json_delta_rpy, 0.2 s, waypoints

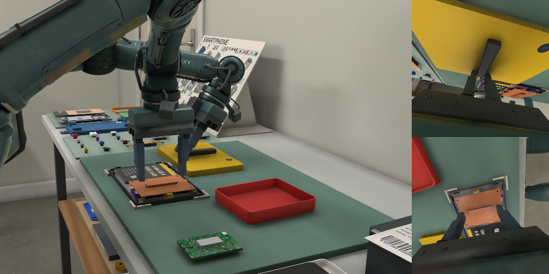R 401 22 55, 0 0 -100, -100 0 0, 70. L 509 184 42, -55 0 -83, 0 -100 0, 19. Base. Camera 118 -780 341, 41 88 -25, 91 -42 2

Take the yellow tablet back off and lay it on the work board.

{"right": {"position": {"x": -0.1, "y": 0.0, "z": -0.1}}, "left": {"position": {"x": 0.0, "y": -0.1, "z": 0.0}, "rotation": {"roll": 0.0, "pitch": -0.1, "yaw": 0.0}, "grip": 0.29}, "base": {"forward": 0.2, "left": 0.0, "turn_left": 0.0}}
